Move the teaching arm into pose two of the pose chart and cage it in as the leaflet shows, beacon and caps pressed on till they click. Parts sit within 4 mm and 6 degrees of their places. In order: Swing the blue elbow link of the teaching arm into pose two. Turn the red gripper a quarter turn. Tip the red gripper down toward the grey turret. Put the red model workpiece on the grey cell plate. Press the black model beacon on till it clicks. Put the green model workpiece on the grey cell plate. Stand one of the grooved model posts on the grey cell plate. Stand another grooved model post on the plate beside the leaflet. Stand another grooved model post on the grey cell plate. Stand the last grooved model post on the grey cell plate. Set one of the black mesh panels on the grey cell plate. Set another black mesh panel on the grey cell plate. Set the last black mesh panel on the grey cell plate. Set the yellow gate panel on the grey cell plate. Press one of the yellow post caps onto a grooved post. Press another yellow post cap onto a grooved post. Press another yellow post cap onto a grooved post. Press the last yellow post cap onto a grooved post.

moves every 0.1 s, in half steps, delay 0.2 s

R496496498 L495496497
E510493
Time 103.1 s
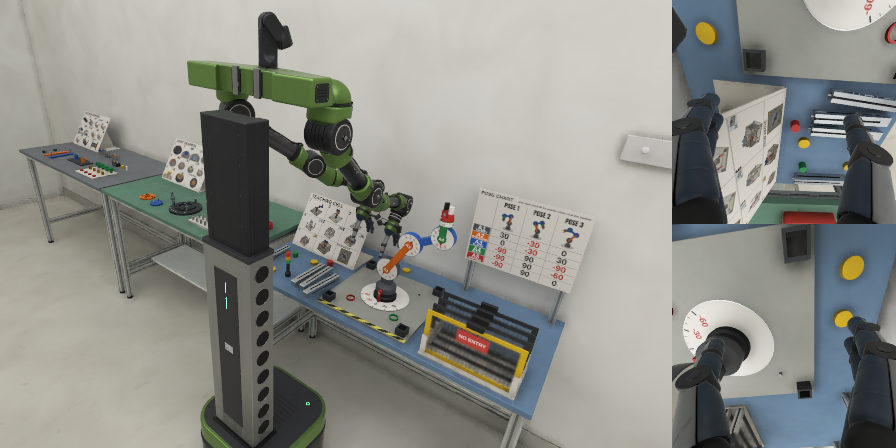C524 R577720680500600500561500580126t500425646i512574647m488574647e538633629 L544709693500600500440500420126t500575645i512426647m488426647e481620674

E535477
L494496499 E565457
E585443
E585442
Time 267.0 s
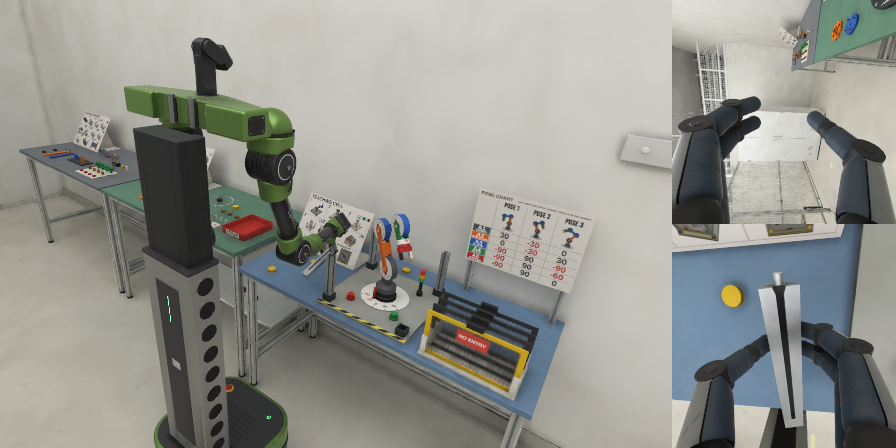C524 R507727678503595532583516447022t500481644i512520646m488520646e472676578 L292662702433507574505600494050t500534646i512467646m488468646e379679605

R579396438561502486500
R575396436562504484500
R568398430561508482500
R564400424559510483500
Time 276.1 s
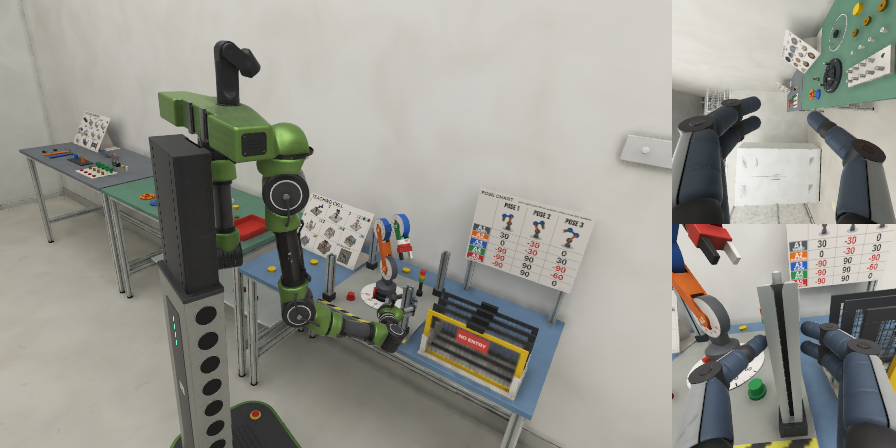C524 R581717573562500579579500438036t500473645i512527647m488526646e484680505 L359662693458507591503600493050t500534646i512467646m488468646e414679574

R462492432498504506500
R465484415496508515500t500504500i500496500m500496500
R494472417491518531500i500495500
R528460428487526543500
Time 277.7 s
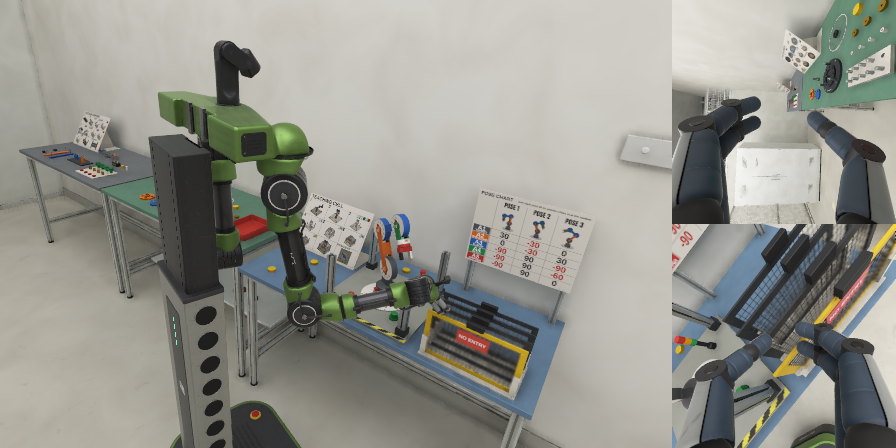C524 R612699547563573526508527404026t500478646i512521647m488521647e494679505 L359662693458507591503600493050t500534646i512467646m488468646e414679574

R592478493486556545500
R584480490487556543500
R575480488487556543500
R565480485488554541500
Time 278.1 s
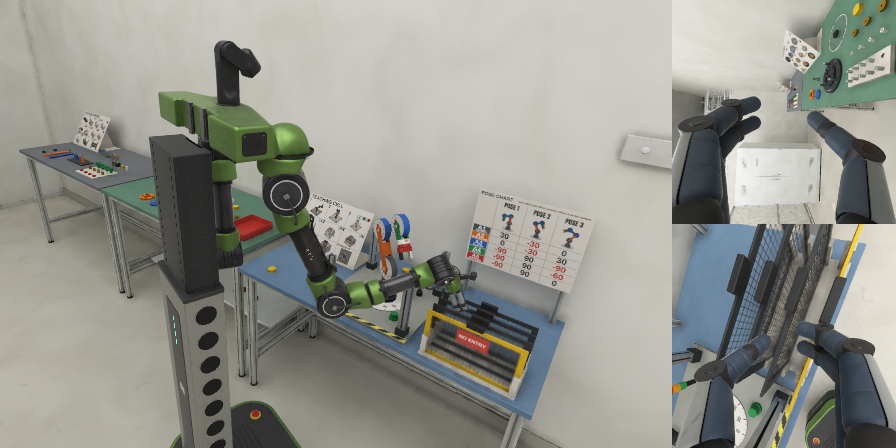C524 R627697545546589503474517405027t500478646i512521647m488521647e514671511 L360662693458507591503600493050t500534646i512467646m488468646e414679574

R549480485490548535500
R535484487492540527500
R519488492495526516500
hold
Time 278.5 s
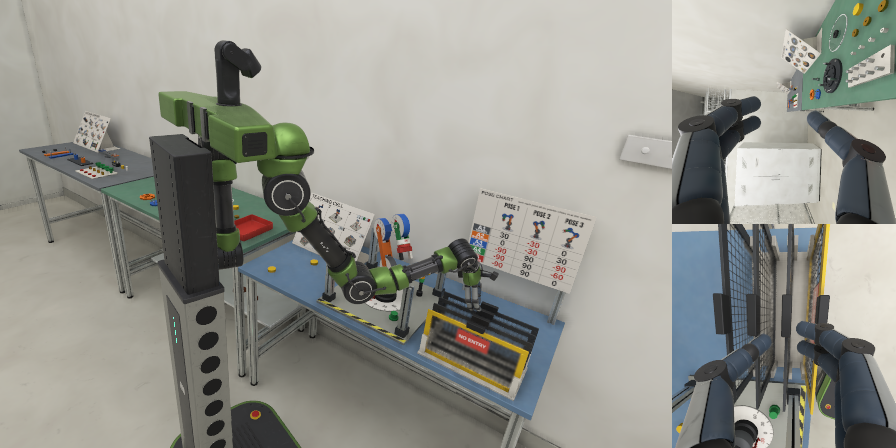C524 R636695543525596488447503415027t500478646i512521647m488521647e530661516 L360662693458507591503600493050t500534646i512467646m488468646e414679574

hold
R498496499
hold
hold
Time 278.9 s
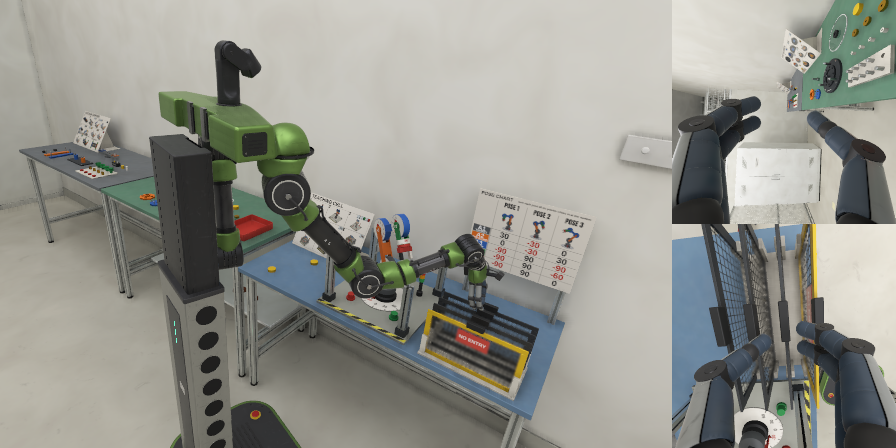C524 R637694542521597485442500419027t500478646i512521647m488521647e532659517 L359662693458507591503600493050t500534646i512467646m488468646e414679574

R504522495
R506542492
R509558489500502500500
R510562490
R509558492
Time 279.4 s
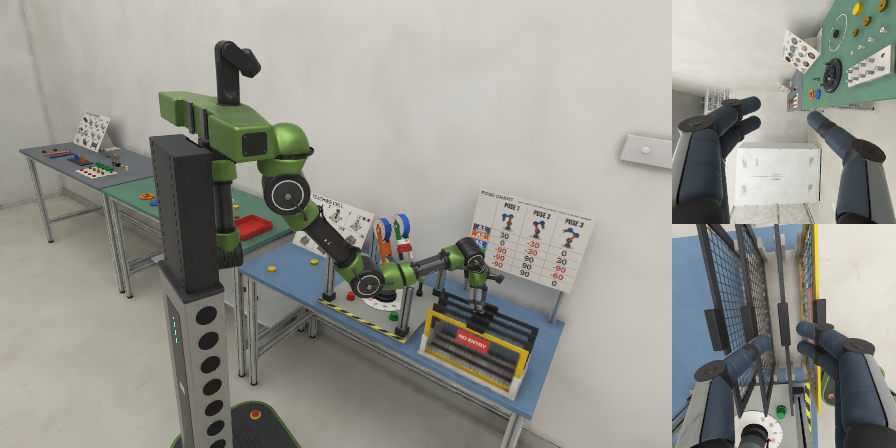C524 R638699541521597485442500419027t500478646i512521647m488521647e532659516 L359662693458507591503600493050t500534646i512467646m488468646e414679574

R508550493
R504532495
R501516496
hold
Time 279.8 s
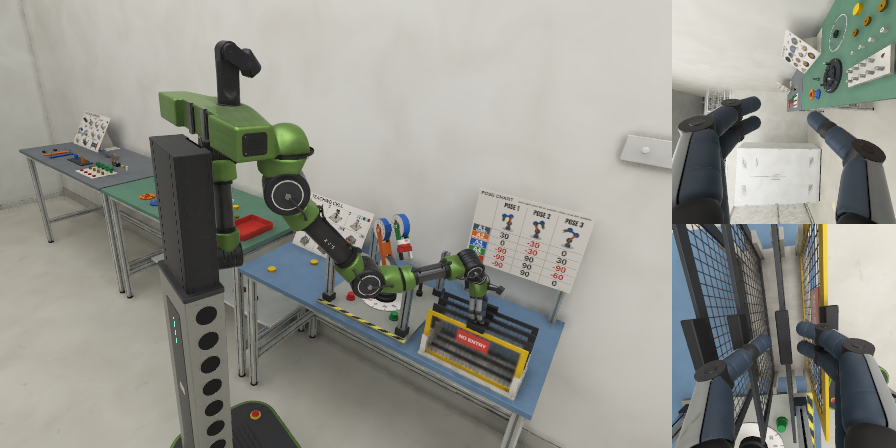C524 R640708540521597485441500419027t500478646i512521647m488521647e533659516 L360662693458507591503600493050t500534646i512467646m488468646e414679574

Rt500505500i500495500m500495500
Rt500506500
Ri500495500m500495500
Rt500506500i500494500m500494500
